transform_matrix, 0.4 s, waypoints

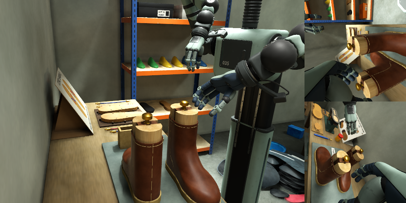R 340 -20 1173, 0 1 -100, 93 37 0, 50, tips 13 8 105, 20 71 106, 5 71 105, -8 34 55. L 545 231 1123, 65 -18 -74, 33 94 6, 51, tips 13 -8 104, 18 -71 105, 3 -71 106, -10 -72 102. Base. Camera 987 601 1325, -56 -77 -32, -82 58 3
right matrix: -0.371 0.929 0.001 0.340 0.929 0.371 0.006 -0.020 0.005 0.003 -1.000 1.173; gripper: 0.050; thumb: 0.013 0.008 0.105; index: 0.020 0.071 0.106; middle: 0.005 0.071 0.105; ring: -0.008 0.034 0.055
left matrix: -0.688 0.330 0.647 0.545 0.285 0.942 -0.177 0.231 -0.668 0.062 -0.742 1.123; gripper: 0.051; thumb: 0.013 -0.008 0.104; index: 0.018 -0.071 0.105; middle: 0.003 -0.071 0.106; ring: -0.010 -0.072 0.102
base: 0.000 0.000 0.000

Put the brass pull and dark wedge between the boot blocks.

done
